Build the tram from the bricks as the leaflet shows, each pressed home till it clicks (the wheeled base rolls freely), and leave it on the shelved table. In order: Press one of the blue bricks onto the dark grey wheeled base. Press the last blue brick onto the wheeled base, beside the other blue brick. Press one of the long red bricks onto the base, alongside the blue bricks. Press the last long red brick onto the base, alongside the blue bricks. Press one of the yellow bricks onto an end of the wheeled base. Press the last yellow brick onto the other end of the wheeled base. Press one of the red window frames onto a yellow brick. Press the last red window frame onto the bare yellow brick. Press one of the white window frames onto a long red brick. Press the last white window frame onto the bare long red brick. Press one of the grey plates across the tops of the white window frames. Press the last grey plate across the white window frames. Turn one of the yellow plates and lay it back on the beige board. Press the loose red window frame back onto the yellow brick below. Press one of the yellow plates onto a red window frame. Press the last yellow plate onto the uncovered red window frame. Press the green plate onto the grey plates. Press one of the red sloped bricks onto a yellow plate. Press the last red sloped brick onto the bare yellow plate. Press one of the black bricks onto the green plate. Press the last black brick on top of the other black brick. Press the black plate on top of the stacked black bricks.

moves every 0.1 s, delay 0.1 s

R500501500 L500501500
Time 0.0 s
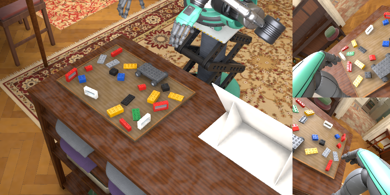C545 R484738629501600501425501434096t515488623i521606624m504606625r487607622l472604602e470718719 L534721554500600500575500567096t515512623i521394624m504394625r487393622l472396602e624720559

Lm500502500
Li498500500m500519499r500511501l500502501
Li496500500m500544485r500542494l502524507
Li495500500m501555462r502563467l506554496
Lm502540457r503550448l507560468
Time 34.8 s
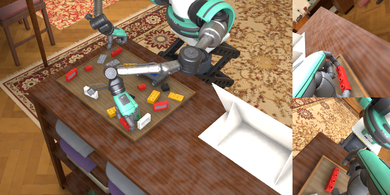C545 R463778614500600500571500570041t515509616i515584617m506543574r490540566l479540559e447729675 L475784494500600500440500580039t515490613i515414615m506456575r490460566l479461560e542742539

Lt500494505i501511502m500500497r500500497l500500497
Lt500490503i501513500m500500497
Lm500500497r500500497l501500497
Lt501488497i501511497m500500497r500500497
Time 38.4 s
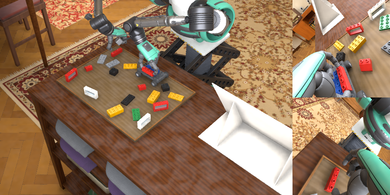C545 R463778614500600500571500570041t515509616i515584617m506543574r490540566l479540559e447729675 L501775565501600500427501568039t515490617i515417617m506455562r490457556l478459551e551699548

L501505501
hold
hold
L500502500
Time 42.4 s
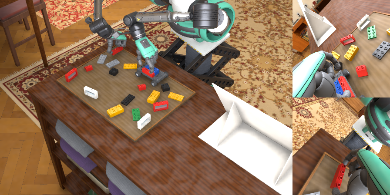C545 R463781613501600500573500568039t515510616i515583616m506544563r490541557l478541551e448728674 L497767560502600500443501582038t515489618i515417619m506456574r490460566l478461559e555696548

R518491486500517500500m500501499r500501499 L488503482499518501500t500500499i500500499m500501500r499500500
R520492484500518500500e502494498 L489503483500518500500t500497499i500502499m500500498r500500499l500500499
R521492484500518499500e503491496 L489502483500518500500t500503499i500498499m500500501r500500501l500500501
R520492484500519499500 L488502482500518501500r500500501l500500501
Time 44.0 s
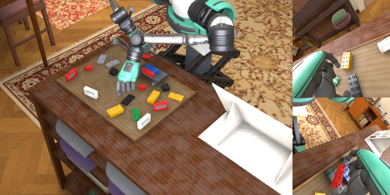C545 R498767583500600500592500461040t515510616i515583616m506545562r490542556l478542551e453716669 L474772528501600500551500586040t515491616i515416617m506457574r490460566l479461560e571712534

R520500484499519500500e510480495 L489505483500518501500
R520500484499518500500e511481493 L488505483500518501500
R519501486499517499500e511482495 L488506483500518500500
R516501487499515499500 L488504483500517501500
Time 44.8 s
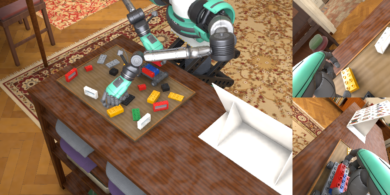C545 R510769574500600500573500431040t515510616i515583616m506545562r490542556l478542551e459706665 L465776515500600500585500553040t515491616i515416617m506457574r490460566l479461560e571719532

L499506499499501500500
hold
hold
R500507501500500501500
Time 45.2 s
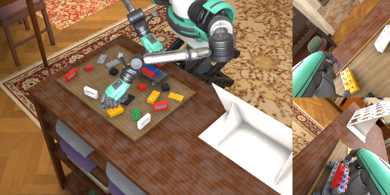C545 R510769574500600500573500431040t515510616i515583616m506545562r490542556l478542551e459706665 L464777514500600500586500552040t515491616i515416617m506457574r490460566l479461560e571721532

R499512502
R499515502500499501500
R499516501
R499512499
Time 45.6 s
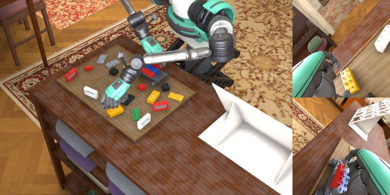C545 R509774574499600500573501432040t515510616i515583616m506545562r490542556l478542551e458707664 L464777514500600500586500552040t515491616i515416617m506457574r490460566l479461560e571721532

R499507499e502498498
R500505499
R500505500
hold
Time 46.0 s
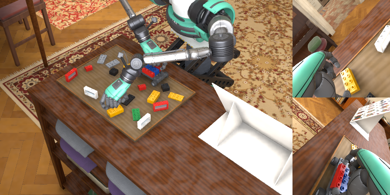C545 R509777574499600500573501432040t515510616i515583616m506545562r490542556l478542551e459708663 L464777514500600500586500552040t515491616i515416617m506457574r490460566l479461560e571720532

hold
hold
hold
R500503500
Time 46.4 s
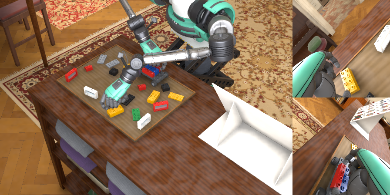C545 R509777574499600500573500432040t515510616i515583616m506545562r490542556l478542551e459708663 L464777514500600500586500552040t515491616i515416617m506457574r490460566l479461560e571720532

R500504500t502519497i502482496m500500501r500501500l500500501
R500506500t503529494i503473493
R500509500i503473492
R499511500t503529493
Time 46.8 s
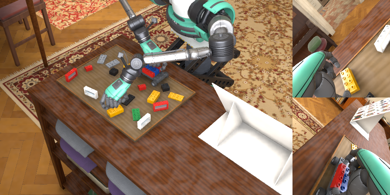C545 R509777574499600499573500432039t515510615i515582615m506545563r490543556l478542551e459708663 L464777514500600499586500552040t515491616i515416617m506457574r490460566l479461560e571720532

R499511501
R499510501
R498510500
hold
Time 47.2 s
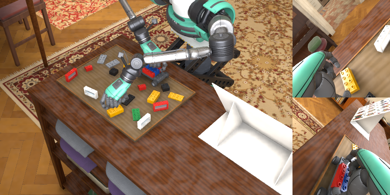C545 R509778574499600499573500432038t515511614i514583615m506545563r490543556l478542551e458709663 L465777514500600499586500552040t515491616i515416617m506457574r490460566l479461560e571720532

hold
hold
hold
hold
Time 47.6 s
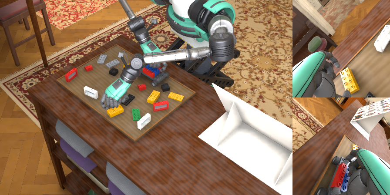C545 R509778574499600499573500432038t515511614i514582614m506545563r490543556l478542551e458709663 L465777514500600499586500552040t515491616i515416617m506457574r490460566l479461560e571720532

hold
L500503499t500500501i500499501
R499506501t502523497i504478495m500500499l500500499 L500510498t500501503i500498503
R499502501t501516499i502484498 L500517497501500500500i500498503
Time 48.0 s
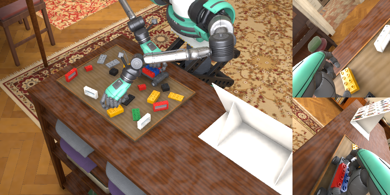C545 R509778574499600499573500432039t515510614i515582614m506545563r490543556l478542551e458709663 L465779514500600499586500552042t515492617i515414618m506457574r490460566l479461560e571721532

R499501500t500506500i500494500m500499500l501500500 L500518497t500501502e500502499
R499501500t500500501i499500501m500500501l500500501 L500514499t500499498i500503495
R499500500t500499502i500501502 L500509500t500495491i500505492
R499500500t500501501i500500501 L500506500i500505493
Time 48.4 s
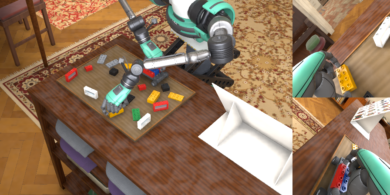C545 R509778574499600500573500432041t515508615i514584615m506545563r490543556l478542551e458709663 L465784514500600500586500552041t515492617i515415617m506457574r490460566l479461560e570722531

R500499500t500501502i500500502 Lt500497501i500502503
R500496500t500498505i500502505 Lt500495505i501507504m500500497r500500498l500500498
R500493500i500502506 Lt500491505i501512503r500500497l501500497
R500490500i500501503 Lt501489501i502512499m500500497r500500497
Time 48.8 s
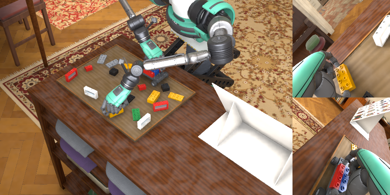C545 R509776574499600500573501432045t515506620i514587621m506545563r490543556l478542552e458708664 L465785513500600500586500552039t515490617i515416617m506456572r490460564l479461558e570722531

R501486501m500499505r500498503l501498502e504490503 Lt501489498i502512497m500500497r500500497l501499497
R501485501t500501500m500498507r500497504l501499502 Li501512497m500500497r500500497
R500491500i501500499m500499508r500498506l501498505 Lm500500497r500500497l500500498
Rt500500499i501501499m500500505l500500504 Lm500500497r500500497l500500498
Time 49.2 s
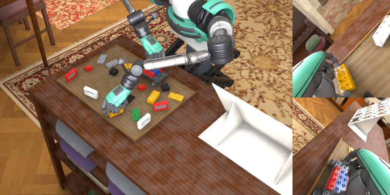C545 R509770574499600500573501432043t515507621i515586621m506543570r490540560l478540554e459706665 L465785514500600500586500552039t515490616i515417617m506456568r490460561l479460555e570723531

R500501500m500500503r500499503l500499502
Rm500500502r500500502l500500502 Lm500500497r500499497l500499498
R499501500500501500500t500502497i500498496r500500503l501499503
R492499500500504500500t500503499i500497500 L500499500m500500497l500499498
R483496500500508500500t500507499i500493500m500500499r500501500l501500500 L500496500
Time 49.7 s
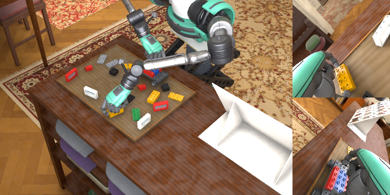C545 R509770574499600500573501431043t516507619i515586620m506543574r490540564l478539558e459706665 L465785513500600500586500552039t515490616i515417616m506456565r490459557l478459552e570723531

R471496499500512500500t500500498i500500499m500500501r500500501l500500501 L501492501500501501500m500499498r499499499l500499499
R462498498500516500500m500500501e497492517 L502490502500503501500
R458499498500518500500l500500501e499490517 L504490506500508500500
R457499498499518500500e500491515 L507491509499513500500r500498499
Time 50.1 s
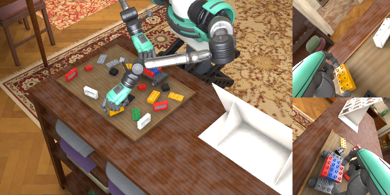C545 R497768573499600500560501420039t516510617i515584618m506543574r490540566l479539560e458704670 L465782514499600500587500550039t515490616i515417616m506456563r490459556l478458551e571722531

R458501498499518500500e500493513 L510494510500517500500
R458500498500519500500e501492511 L511494511500519500500
R458500498500519500500e502493508 L512495512500519500500
R458501498500518500500e503493506 L512497511500519500500
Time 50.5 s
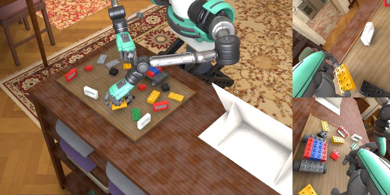C545 R478768573500600500535500406041t516509616i515585618m506544575r490540566l479539560e458701676 L469778518499600500596501528039t515490616i515417616m506455562r490457556l478458551e577723530

R458502498500518500500e503494504 L511498511500519500500
R458500497499518501500e503494502 L510496511500519500500
R458502498500518501500e500500501 L511496512500519500500
R458503498500518500500 L511496512500519500500
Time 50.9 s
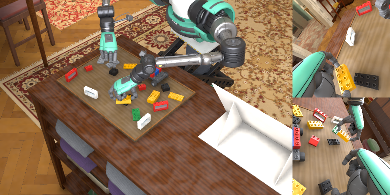C545 R459768572500600500508500400041t516509616i515585618m506544575r490540566l479539560e458699677 L474776523499600500600501500039t515490616i515417616m506455562r490457556l478458551e583725530

R458504499500518500500 L511497511501519499500
R458503498500518500500e497506497 L511496511500519499500
R459503498500518500500e494511497 L512496511500519500500
R458503498499518501500e496509494 L511497511500519500500
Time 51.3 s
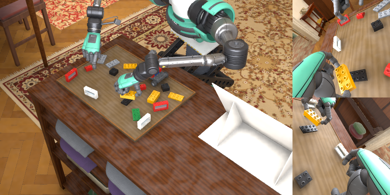C545 R441769571500600500480500402041t516509616i515585618m506544575r490540566l479539560e457701676 L479774528499600500596501471039t515490616i515417616m506455562r490457556l478458551e585728530

R458503498499518501500e497509492 L511497511500519500500
R459505498500518500500e497512490 L511497512500519500500
R461505498500517500500e496515489 L511497512500519499500
R466504498500515501500e499511489 L511497511500519499500
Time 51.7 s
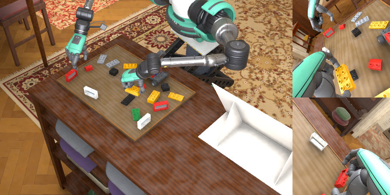C545 R422771571501600500454500411041t516509616i515585618m506544575r490540566l479539560e455707673 L484772532499600500584501445039t515490616i515417616m506455562r490457556l478458551e586728530

R478506499500510501500 L510497511500519500500
R491508499500505501500 L511497512501519500500
R497505500 L511497512500519500500
L511498512500519499500e494496500
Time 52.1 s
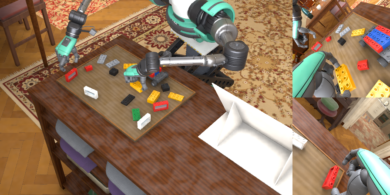C545 R412773570500600500441500420041t516509616i515585618m506544575r490540566l479539560e455711669 L489770538499600500561501421039t515490616i515417616m506455562r490457556l478458551e584729529

L511497512500519499500e495494501
L511497511500519500500
L511497511500519500500
L511499512500519499500
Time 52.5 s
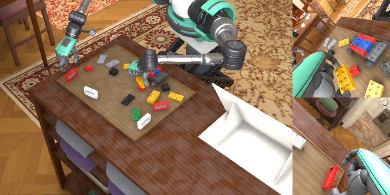C545 R412773570500600500441500420041t516509616i515585618m506544575r490540566l479539560e455710669 L494768542499600500539501408039t515490616i515417616m506455562r490457556l478458551e583728530

L510498512500519500500
L511498511500519500500
L511498511500519499500
L511498512500518499500e495493501
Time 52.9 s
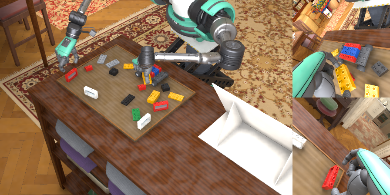C545 R412773570500600500441500419041t516509616i515585618m506544575r490540566l479539560e455711669 L498767547499600500511500401039t515490616i515417616m506455562r490457556l478458551e580728530

L511500512500518500500e496493501
L511500512500519500500e494499500
L511501512500519500500e494499500
L511501512500519500500
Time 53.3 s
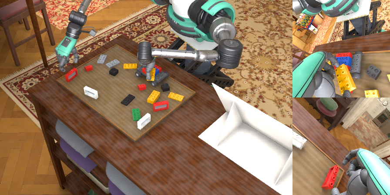C545 R412773570500600500441500419041t516509616i515585618m506544575r490540566l479539560e455711669 L503766552499600500483500401039t515490616i515417616m506455562r490457556l478458551e578727530

L511500511500519500500
L511501512500519499500
L511502512500519499500
R500502500 L511502511499519500500
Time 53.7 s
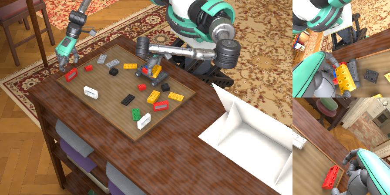C545 R412773570500600500441500419041t516509616i515585618m506544575r490540566l479539560e455711669 L508766557499600501455500411039t515490616i515417616m506455562r490457556l478458551e576727530

L510501510499517500500
L509502509500514500500t500488500i502511498e496496501
L506505506500509499500
L502508503500504499500
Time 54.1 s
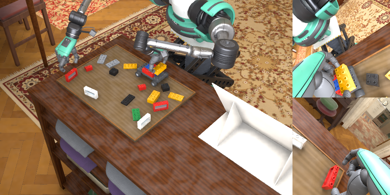C545 R412773570500600500441500419041t516509616i515585618m506544575r490540566l479539560e455711669 L513767561499600500433499426039t515490616i515417616m506455562r490457556l478458551e574726530

hold
hold
hold
hold
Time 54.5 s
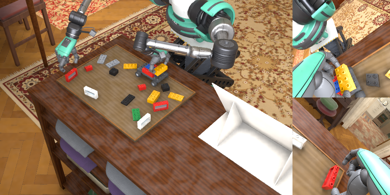C545 R412773570500600500441500419041t516509616i515585618m506544575r490540566l479539560e455711669 L513769562500600500431500428039t514490617i516417616m506455562r490457556l478458551e574727530

L501505501499499500500
L500509502498498500500
L500514501498498500500
L500516501
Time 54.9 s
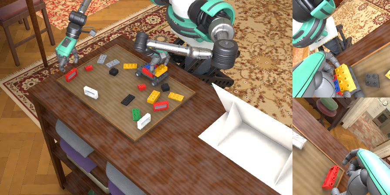C545 R412773570500600500441500419041t516509616i515585618m506544575r490540566l479539560e455711669 L513771562500600498432498426039t514491617i516417616m506455562r490457556l478458551e574727530

L500512501
L499506501
L500505501
L500505501
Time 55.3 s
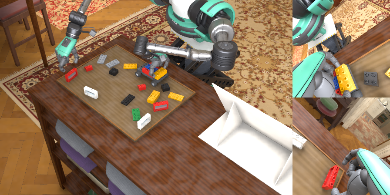C545 R412773570500600500441500419041t516509616i515585618m506544575r490540566l479539560e455711669 L513775562500600498433498426039t514491617i516417616m506455562r490457556l478458551e574729530

L500504500t502488498
hold
hold
hold
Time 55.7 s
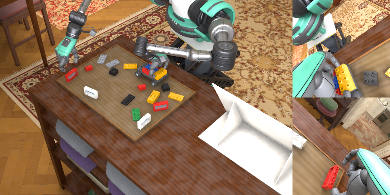C545 R412773570500600500441500419041t516509616i515585618m506544575r490540566l479539560e455711669 L513776562500600498433498426039t515490616i516417616m506455562r490457556l478458551e574729530

hold
Lt502485498i501514497m500500501r500500501
L500503500t503476496i502522494
L500506500t503471494i503527492
L500509500t503470493
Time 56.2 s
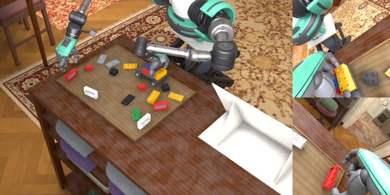C545 R412773570500600500441500419041t516509616i515585618m506544575r490540566l479539560e455711669 L513776562500600498433498426038t515490616i515418615m506455563r490457556l478458551e574729530

L500511500r500500499
L500513499t504471494
L501514499t503471494m500500499
L501513499e501499500
